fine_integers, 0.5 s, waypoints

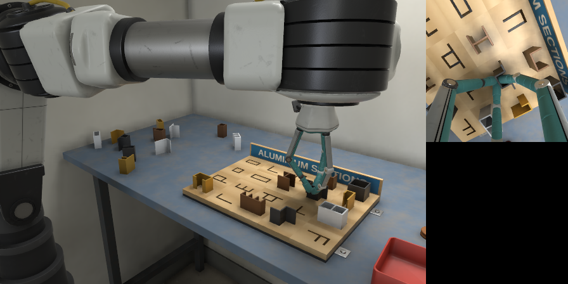R 497 -401 847, 6 0 -100, 54 -84 3, 0, tips 0 -6 199, 8 4 199, -4 2 199. Base. Camera -139 -729 1217, 66 67 -35, 71 -71 -2
49718,-40083,84671,29967,8858,859,33,0,-573,19858,791,445,19929,-442,208,19914,0,0,0

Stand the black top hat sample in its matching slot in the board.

49710,-40008,84624,29967,8864,854,701,0,-848,19858,1144,632,19962,-795,376,19948,-1,1,0
